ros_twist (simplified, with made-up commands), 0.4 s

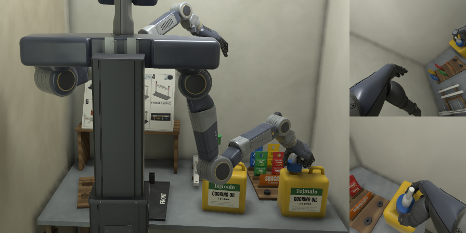R 332 -635 207, 40 2 -92, 4 -100 -1, 60, tips 14 9 124, 24 84 125, 6 85 125, -10 40 64, -22 40 57. L 560 -318 582, 36 -10 -93, -14 98 -16, 96, tips 15 12 123, 21 -106 124, 4 -106 125, -13 -107 122, -28 -104 102. Base. Camera -1290 -114 859, 96 -3 -28, -3 -100 2

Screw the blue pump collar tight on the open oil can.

right_twist: {linear: {x: 0.003, y: -0.004, z: -0.002}, angular: {x: -0.01, y: 0.01, z: 1.88}}
right_gripper: {position: 0.060}
right_thumb: {thumb_x: 0.000, thumb_y: 0.000, thumb_z: 0.000}
right_index: {index_x: 0.000, index_y: 0.000, index_z: 0.000}
right_middle: {middle_x: 0.000, middle_y: 0.000, middle_z: 0.000}
right_ring: {ring_x: 0.000, ring_y: 0.000, ring_z: 0.000}
right_little: {little_x: 0.000, little_y: 0.000, little_z: 0.000}
left_twist: {linear: {x: 0.000, y: 0.000, z: 0.000}, angular: {x: 0.00, y: 0.00, z: 0.00}}
left_gripper: {position: 0.096}
left_thumb: {thumb_x: 0.000, thumb_y: 0.000, thumb_z: 0.000}
left_index: {index_x: 0.000, index_y: 0.000, index_z: 0.000}
left_middle: {middle_x: 0.000, middle_y: 0.000, middle_z: 0.000}
left_ring: {ring_x: 0.000, ring_y: 0.000, ring_z: 0.000}
left_little: {little_x: 0.000, little_y: 0.000, little_z: 0.000}
cmd_vel: {linear: {x: 0.000, y: 0.000}, angular: {z: 0.000}}
